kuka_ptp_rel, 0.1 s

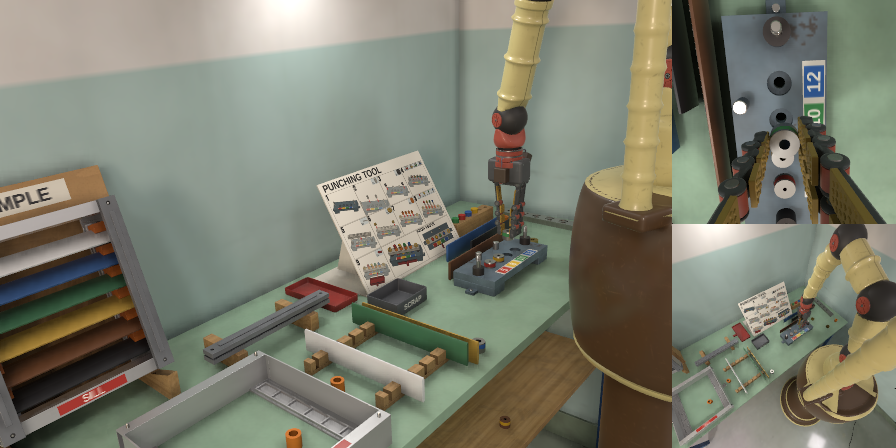R joints 1 23 43 99 0 16 -112, 487 -10 937, -2 0 -100, -94 -35 2, 26. Torso joints 417. Base. Camera -640 997 1483, 86 -40 -33, -44 -89 -7

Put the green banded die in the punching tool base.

PTP_REL {A1 0.01, A2 0.92, A3 0.28, A4 -0.62, A5 0.01, A6 -0.60, A7 -0.02}
GRIP(0.0)
